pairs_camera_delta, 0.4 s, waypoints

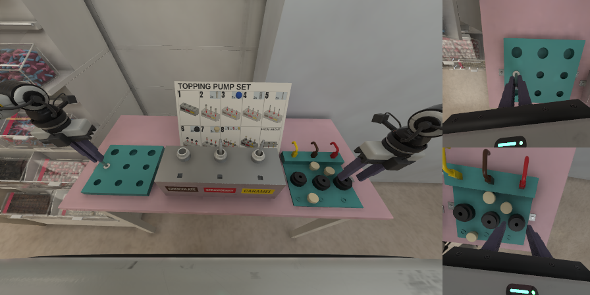R 457 102 518, 0 62 79, 100 3 -2, 56. L -461 39 548, 0 62 79, 99 -11 9, 9. Base. Head 0 52. Camera 515, 0 -61 -79

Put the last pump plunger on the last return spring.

L: position x=+18 y=-29 z=-39 grip=-9 | base forward=-1 left=+0 turn_left=+0.0 | head pan=+0.9 tilt=-0.2
